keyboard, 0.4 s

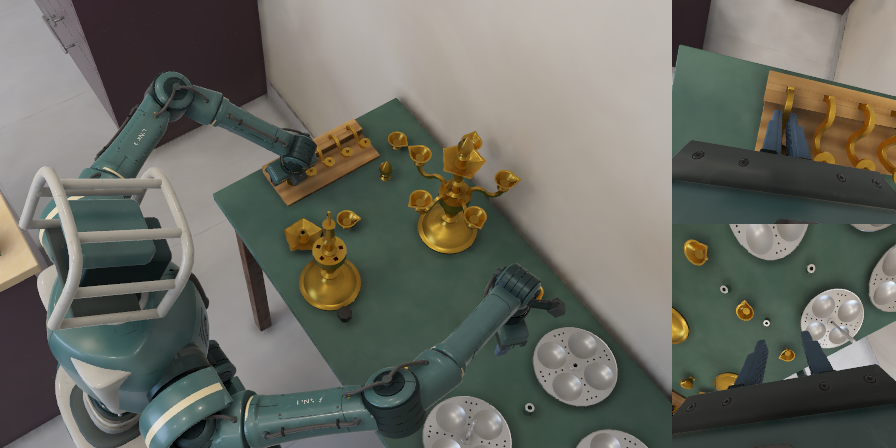R 299 1417 605, 0 100 -1, 20 -1 -98, 46. L -126 1603 1104, -21 92 34, 84 0 54, 7. Base. Camera 2403, 0 86 52, 100 0 0

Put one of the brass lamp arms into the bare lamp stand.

L> d1 r31 s7 e2 x7
